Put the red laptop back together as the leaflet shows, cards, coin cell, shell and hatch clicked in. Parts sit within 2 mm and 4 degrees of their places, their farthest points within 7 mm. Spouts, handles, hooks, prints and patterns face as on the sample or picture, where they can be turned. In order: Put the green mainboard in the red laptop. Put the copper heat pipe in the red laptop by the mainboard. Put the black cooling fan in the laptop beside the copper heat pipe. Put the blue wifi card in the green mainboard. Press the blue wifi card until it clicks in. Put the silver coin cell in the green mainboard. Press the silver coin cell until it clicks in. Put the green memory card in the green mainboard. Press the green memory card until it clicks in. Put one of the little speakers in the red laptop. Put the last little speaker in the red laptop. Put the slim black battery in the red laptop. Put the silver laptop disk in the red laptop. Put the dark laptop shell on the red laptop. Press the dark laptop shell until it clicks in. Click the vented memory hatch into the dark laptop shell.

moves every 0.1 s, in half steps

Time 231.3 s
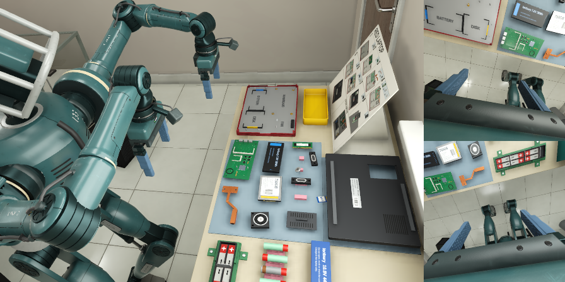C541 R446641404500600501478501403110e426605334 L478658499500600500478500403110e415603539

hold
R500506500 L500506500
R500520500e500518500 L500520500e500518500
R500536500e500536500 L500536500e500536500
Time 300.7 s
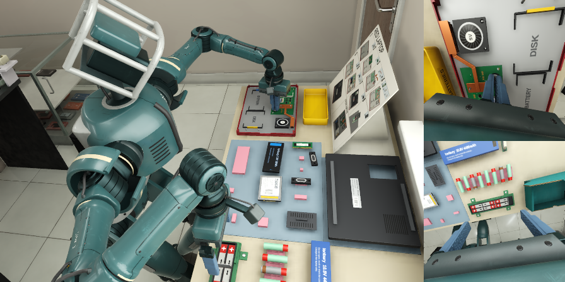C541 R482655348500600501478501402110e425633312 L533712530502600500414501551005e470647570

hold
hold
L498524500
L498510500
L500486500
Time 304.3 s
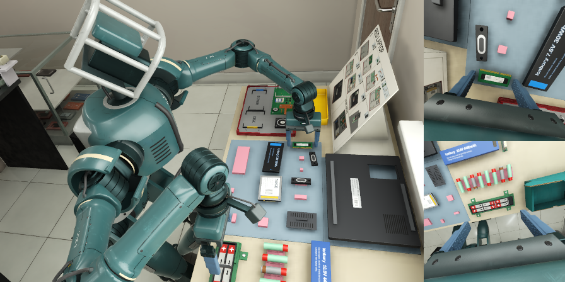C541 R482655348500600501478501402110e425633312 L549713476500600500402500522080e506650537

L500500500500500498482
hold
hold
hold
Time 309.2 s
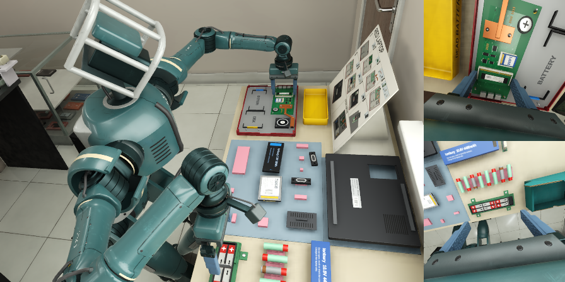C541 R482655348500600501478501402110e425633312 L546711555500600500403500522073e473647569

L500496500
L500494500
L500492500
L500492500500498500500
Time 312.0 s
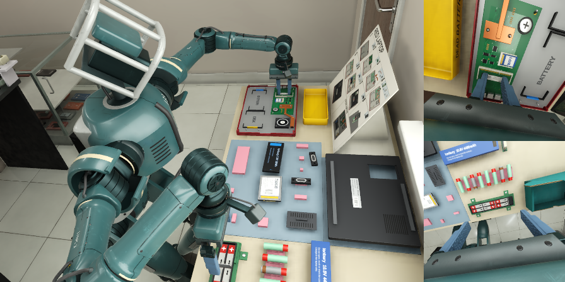C541 R482655348499600501478501403110e425633312 L546711554500600500402500522030e473648569

L501446472500500498540
L498458446500500500540
Re500500500 L497478420500500500535e517490492
L495492402e527492487
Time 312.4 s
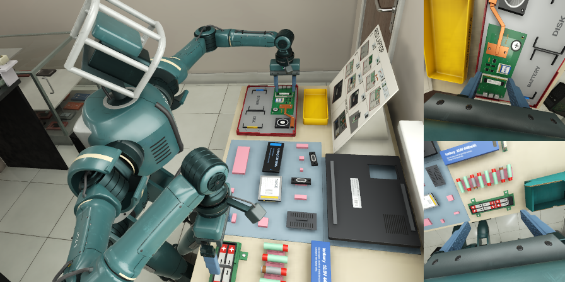C541 R482655348500600501478501402110e425633312 L545702544500600500402500522059e474646568

L496498392e534496482
L496500390e540500475
L496502390e545500471
L494502390e549500466
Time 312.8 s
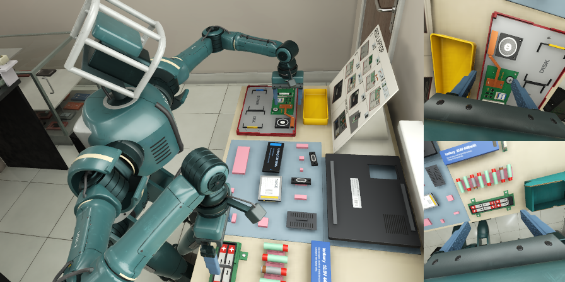C541 R482655348499600501478501402110e425633312 L544701523501600500402501522076e483645563

L495500388e552498460
L496500390e553500456
L496500390e556500447
L494500392e554500444
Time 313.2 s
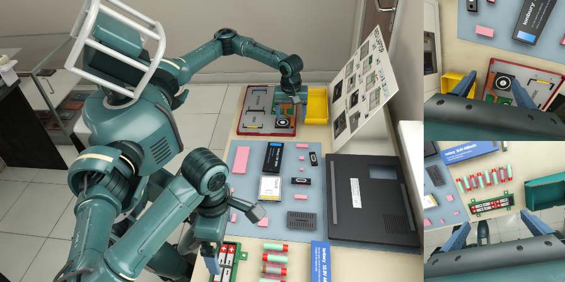C541 R482655348500600501478501402110e425633312 L543701499500600500402500521076e494645553

L494500390e553500438
L496502390e553498430
L496500390e552498422
L496500390e545498420
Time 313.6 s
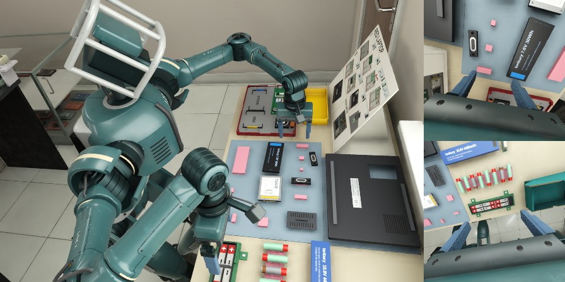C541 R482655348499600501478501402110e425633312 L542701472500600500402500521076e506645538

L496500390e541502417
L496500390e536502409
L494502392e530500408
L494504396e524502407
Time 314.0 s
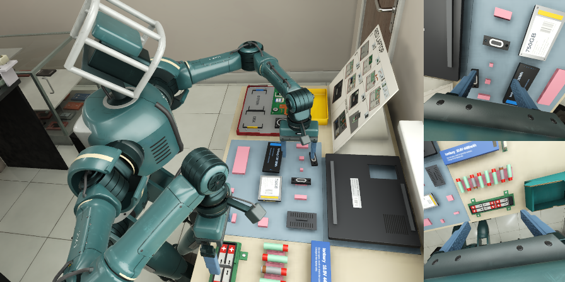C541 R482655348499600501478501402110e425633312 L540702449500600500402500522076e514645518

L496514412e517506420
L497524436
L498528464
L501524488
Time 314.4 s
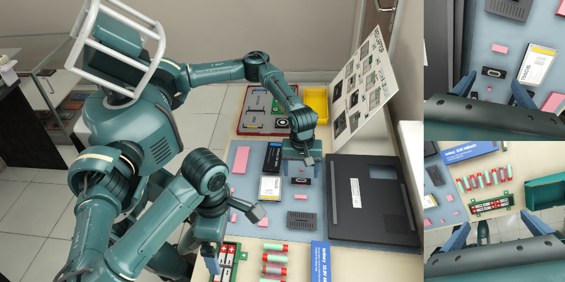C541 R482655348500600501478501402110e425633312 L539706434500600500402500522076e516647505

L502514498
hold
hold
hold
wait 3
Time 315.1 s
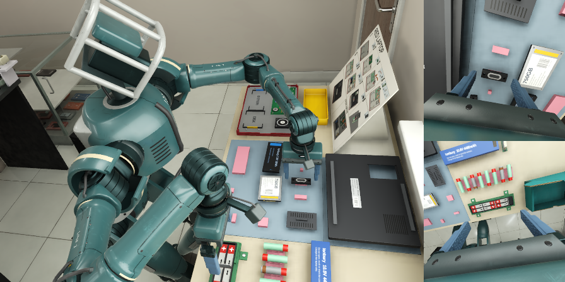C541 R482655348500600501478501402110e425633312 L540708434500600500402500522076e516648505

L500510502
L500520502
L500524500
L500520500
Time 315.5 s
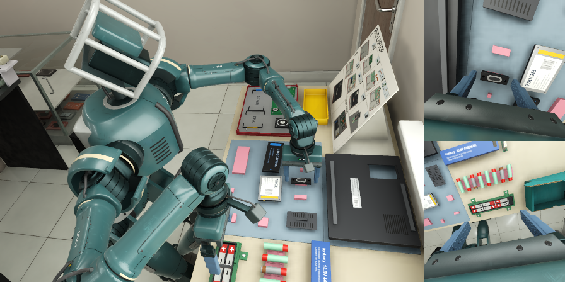C541 R482655348500600501478501402110e425633312 L540711434500600500402500522076e516650505

hold
L500504500
hold
L500500500500500502478
hold
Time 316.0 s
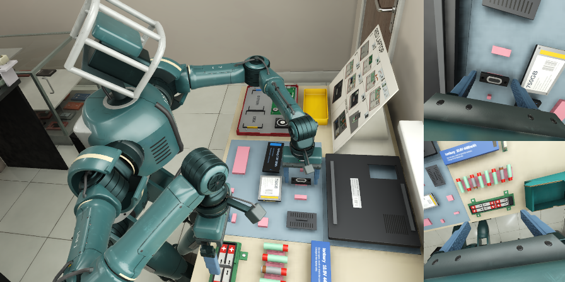C541 R482655348500600501478501402110e425633312 L540712434500600500402500522076e516651505

L500500500500500500500
hold
hold
hold
L500494500
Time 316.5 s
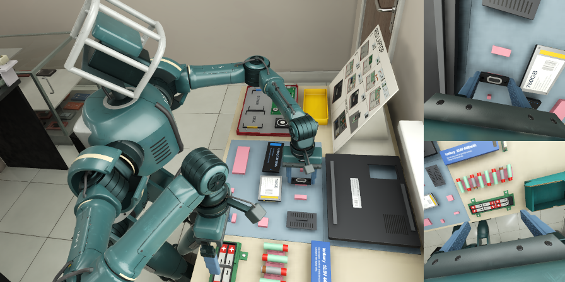C541 R482655348500600501478501402110e425633312 L540712434500600500402500522059e516651505

L500484500
L499472506
L498458518
L495458543
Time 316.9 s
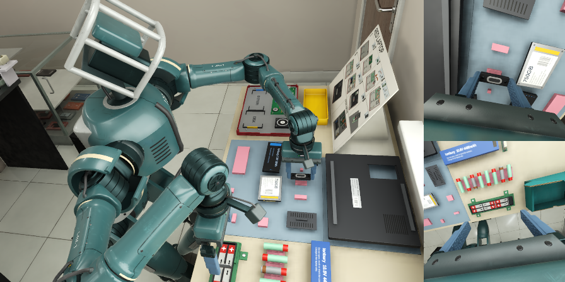C541 R482655348500600501478501402110e425633312 L539708435500600500402500522059e516648507

L492474571e490482572
L488490594e480488591
L488496606e471494600
L486500610e463500603
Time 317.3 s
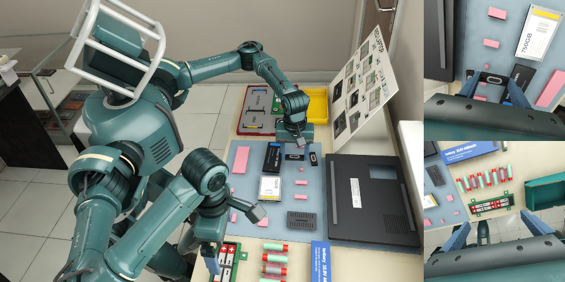C541 R482655348499600501478501402110e425633312 L538703451500600500402500522059e512645525

L486500608e456500595
L486500606e450500592
L486500608e443500587
L486500608e439500581
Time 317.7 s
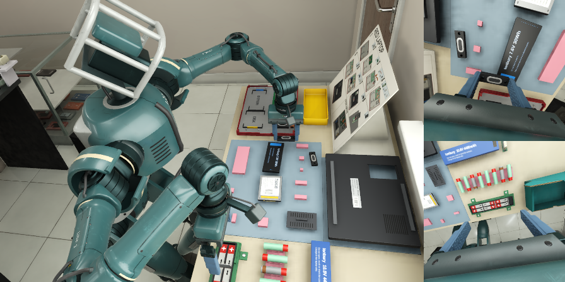C541 R482655348500600501478501402110e425633312 L534703478500600500402500522059e501646545

L486500608e432498576
L486500610
L486500608
L486500610
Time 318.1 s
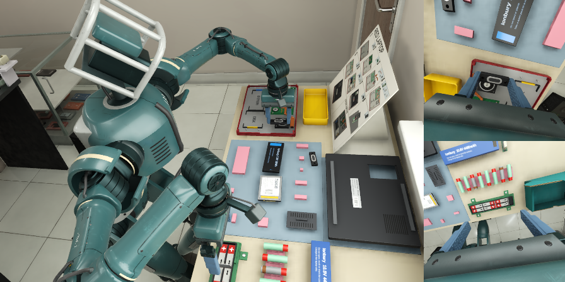C541 R482655348500600501478501402110e425633312 L532703499500600500402500522059e486646561

L486500610
L486500610
L486500610
L486500608
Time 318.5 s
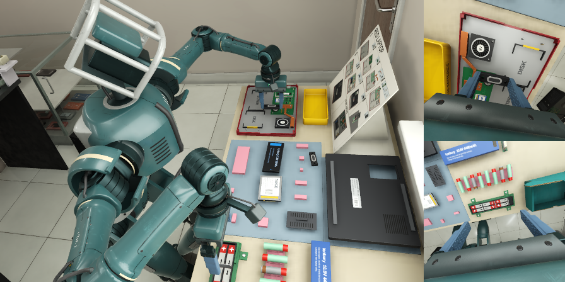C541 R482655348500600501478501402110e425633312 L528703525500600500402500522059e469646571

L486500610
L486500610
L486500610
L488500608
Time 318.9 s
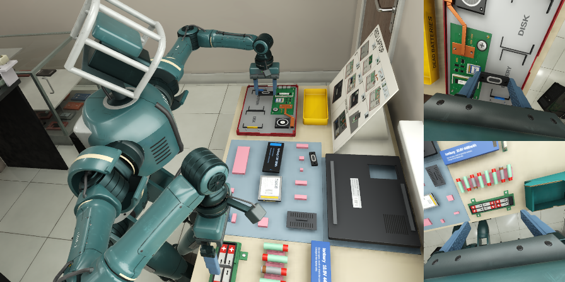C541 R482655348500600501478501402110e425633312 L526703549500600500402500522059e455646575

L488502608
L487510596
Re500498500 L488520576e478506502
L493526547
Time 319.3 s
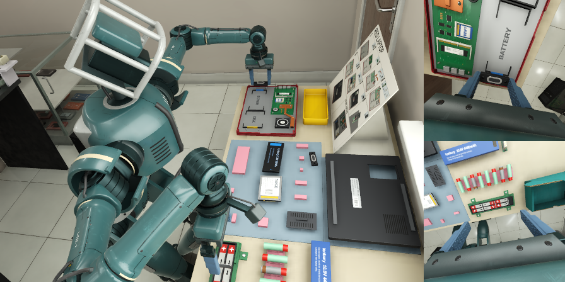C541 R482655348500600501478501402110e425633312 L523705569500600500402500522059e449646576

L498526522
L499520506
L500510500
hold
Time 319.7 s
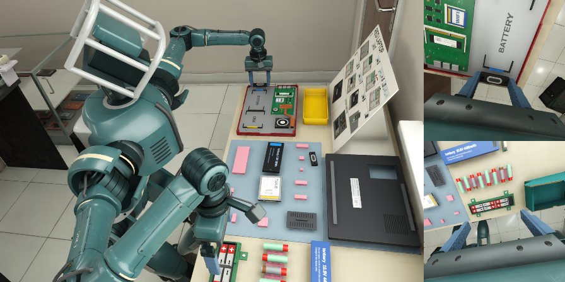C541 R482655348500600501478501402110e425633312 L523709572500600500402500522059e448646576

hold
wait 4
L500504500
L502510500
L502512500
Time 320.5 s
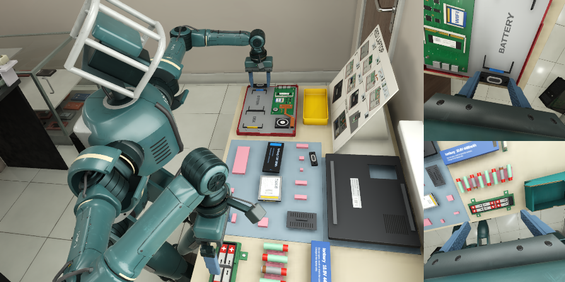C541 R482655348500600501478501402110e425633312 L523710572500600500402500522059e449646576

L500512500
L498512500
L500510500
L500506500
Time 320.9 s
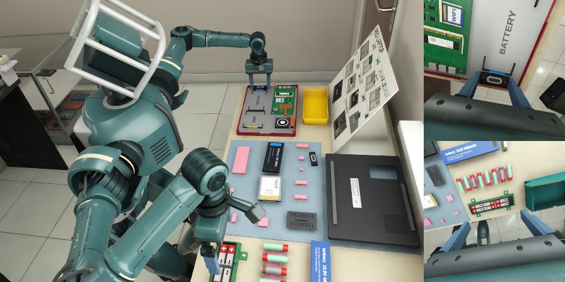C541 R482655348500600501478501402110e425633312 L523713572500600500402500522059e449646576

hold
L500502500500500498500
hold
hold
hold
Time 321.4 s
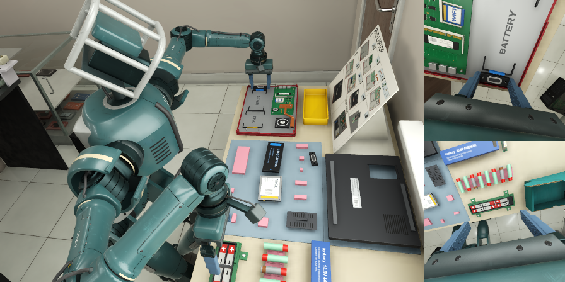C541 R482655348500600501478501402110e425633312 L523713572500600500402500522059e449646576

L500500500500500500510
L500500500500500500509
hold
hold
L500498500
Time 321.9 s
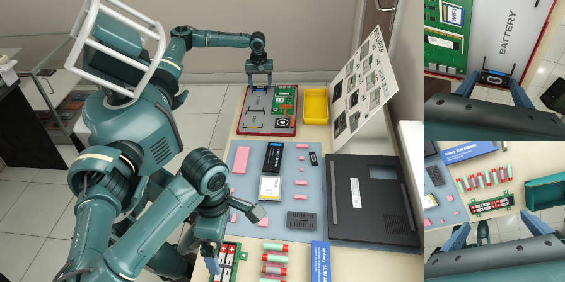C541 R482655348500600501478501402110e425633312 L523713572500600500402500522068e449646576

L500490500
L500478500
L502462496500498500500
L505452487500494500508
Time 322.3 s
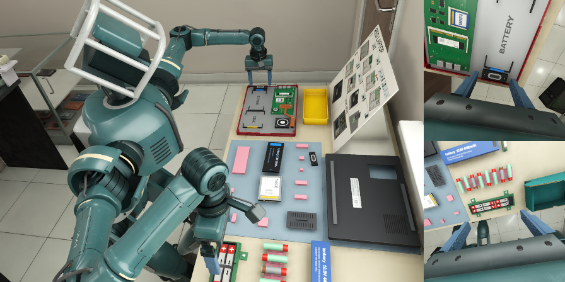C541 R482655348500600501478501402110e425633312 L523707572500600500402500520068e448646576

L510458467500486500500
L516472444500476500500
L520486429498470500500
L523496421498466500500
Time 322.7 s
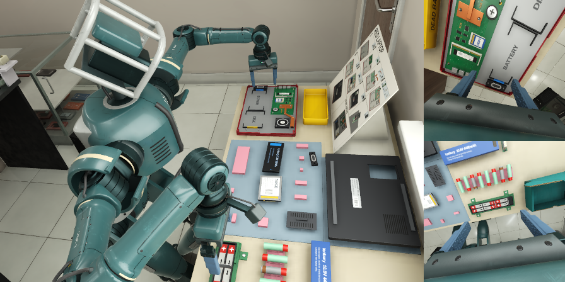C541 R482655348500600501478501402110e425633312 L527701559501600500400501502076e452646576

L523500419500464502500
L525500415500462500500
L523500417500464500500
L523500417500464500500
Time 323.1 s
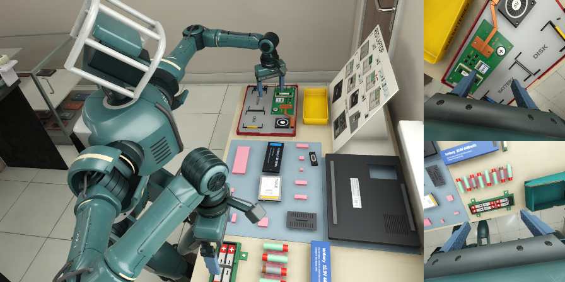C541 R482655348500600501478501402110e425633312 L532701541500600500403500475076e462646573

L523500417500464500500
L525500417498462500500
Re500500500 L525500417498462500500e557494473
L525500417500462500500
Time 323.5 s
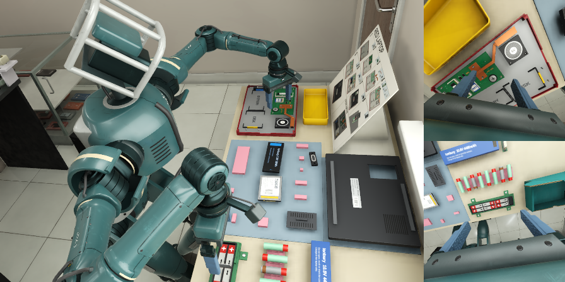C541 R482655348500600501478501402110e425633312 L536701525500600500412500452076e475646568

L523500419500464500500
L523502417500464500500
L523500417500464500500
L523500417500464500500
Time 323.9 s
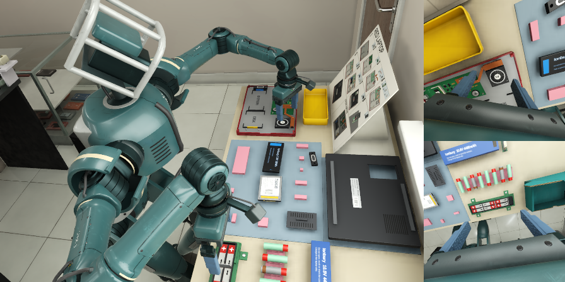C541 R482655348500600501478501402110e425633312 L542701505500600501430500428076e488646560

L523500417498464500500
L525500417498462500500e555496448
L525500417500462500500e552494442
L525500417500464498500e547496436
